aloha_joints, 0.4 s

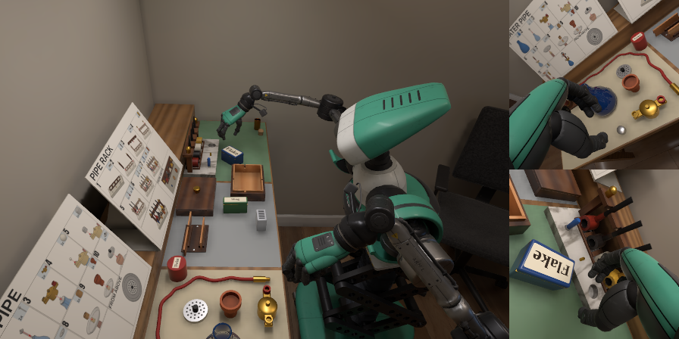R joints 115 90 -89 93 -81 60 146, 554 -497 101, 14 -19 -97, 86 52 2, 46, tips 15 16 124, 24 77 125, 7 78 126, -10 40 66, -21 39 59. L joints 110 101 -46 128 102 -95 30, 373 360 262, 0 0 -100, -100 -1 0, 31, tips 15 -24 124, 23 -70 125, 6 -70 125, -10 -41 66, -21 -39 59. Torso joints 130. Base. Camera 533 805 867, -6 -80 -59, -100 4 5
[1.916, 1.767, -0.796, 2.235, 1.776, -1.664, 0.526, 0.32, 0.015, -0.024, 0.124, 0.023, -0.070, 0.125, 0.006, -0.070, 0.125, -0.010, -0.041, 0.066, -0.021, -0.039, 0.059, 2.008, 1.568, -1.556, 1.620, -1.419, 1.050, 2.547, 0.48, 0.015, 0.016, 0.124, 0.024, 0.077, 0.125, 0.007, 0.078, 0.126, -0.010, 0.040, 0.066, -0.021, 0.039, 0.059, 0.130, 0.000, 0.000, 0.000]

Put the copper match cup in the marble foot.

[1.917, 1.764, -0.793, 2.233, 1.776, -1.668, 0.527, 0.32, 0.015, -0.024, 0.124, 0.023, -0.069, 0.125, 0.006, -0.070, 0.125, -0.010, -0.041, 0.066, -0.021, -0.039, 0.060, 2.009, 1.727, -1.530, 1.596, -1.465, 1.074, 2.561, 0.49, 0.015, 0.016, 0.124, 0.023, 0.077, 0.125, 0.007, 0.078, 0.125, -0.010, 0.040, 0.066, -0.021, 0.038, 0.059, 0.129, 0.000, 0.000, 0.000]
